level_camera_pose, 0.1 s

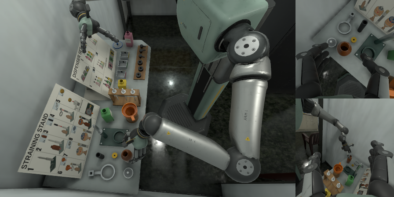R -234 498 543, 54 11 -84, -77 -33 -54, 126, tips 0 -75 145, 23 74 147, 0 74 147, -23 74 147. L -133 807 149, -49 82 -30, -53 0 85, 83, tips 0 51 145, 23 -50 147, 0 -50 147, -23 -50 147. Base. Camera 1794, -5 88 47, 100 6 0
R441625386554511416423467446126t500500500i500500500m500500500r500500500 L467702287451582470447500585083t500500500i500500500m500500500r500500500 B500500500

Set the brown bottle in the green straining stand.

L467704287452582468446501584084
